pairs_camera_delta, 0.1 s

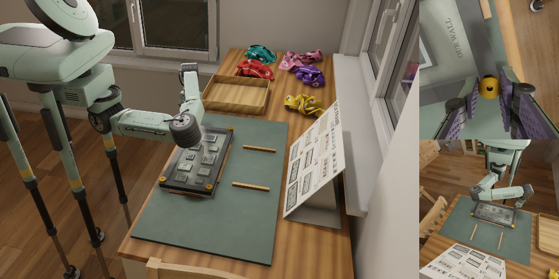R -79 -85 1566, 1 81 59, -87 -28 41, 23. Base. Camera 922, -2 -81 -59

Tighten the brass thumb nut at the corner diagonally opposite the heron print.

position x=-1 y=+0 z=+0 rotation rx=+0.4 ry=+19.4 rz=+14.1 grip=-10
